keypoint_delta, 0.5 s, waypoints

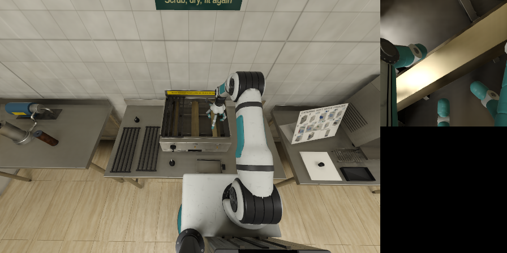R 198 881 659, 1 100 0, 100 -1 0, 76, tips 0 -46 147, 111 -35 131, 28 37 147, -27 37 147, -109 -35 133. Base. Camera 1044, 0 84 54, 100 0 0

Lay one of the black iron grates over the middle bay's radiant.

R499417500501499499501499499t500500500i502499498m500500500r500500500l496498496 B500500500
